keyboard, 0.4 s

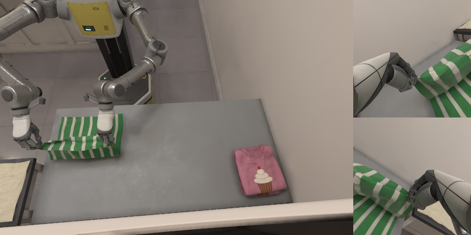R -606 858 287, 7 97 -24, 8 -24 -97, 0, tips 18 48 131, 23 63 135, 6 61 135, -11 57 132. L -301 858 316, -3 97 -24, -8 24 97, 0, tips 19 -49 131, 24 -61 135, 7 -59 134, -11 -55 132. Base. Camera 1844, 3 89 45, 100 -3 0

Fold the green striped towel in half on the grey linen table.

R> a3 f13 w24 L> a2 f13 w25
